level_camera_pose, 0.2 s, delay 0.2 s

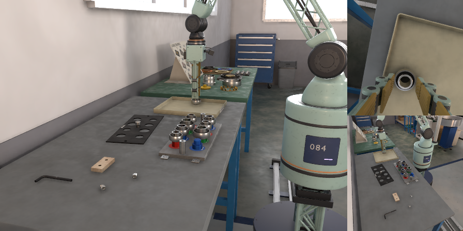R 111 354 1592, 0 100 0, -23 0 -97, 49. Base. Camera 1218, 0 29 96, 100 1 0
R528588648500600500477500403049 B500500500

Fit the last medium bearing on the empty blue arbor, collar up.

R528591648500600500478500403049
